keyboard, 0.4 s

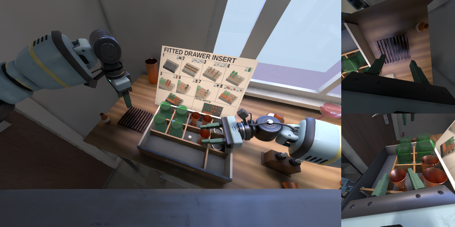R 134 411 216, -94 33 7, 7 -1 100, 53. L -196 344 345, -6 100 -1, -65 -4 75, 67. Base. Head 0 52. Camera 493, 0 79 62, 100 0 0

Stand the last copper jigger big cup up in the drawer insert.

R> d30 r31 s7 i2 q3 l1
